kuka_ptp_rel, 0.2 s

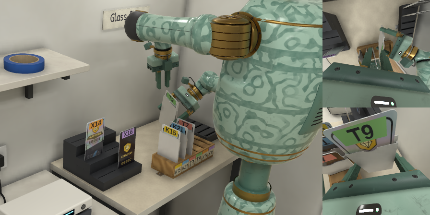R joints 11 10 -15 85 75 -72 116, 458 -81 156, 34 70 -63, 94 -19 29, 93. L joints 85 7 -103 76 112 -78 72, 464 -37 290, 1 -17 -99, -33 -93 16, 24. Torso joints 529. Base. Camera -607 1243 875, 59 -71 -38, -74 -67 10

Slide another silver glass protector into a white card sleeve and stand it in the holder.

R: PTP_REL {A1 -3.68, A2 3.35, A3 -0.70, A4 3.71, A5 8.29, A6 -4.67, A7 -0.24}
R: GRIP(82.5)
L: PTP_REL {A1 -0.34, A2 3.50, A3 0.01, A4 1.64, A5 0.96, A6 -3.06, A7 -7.27}
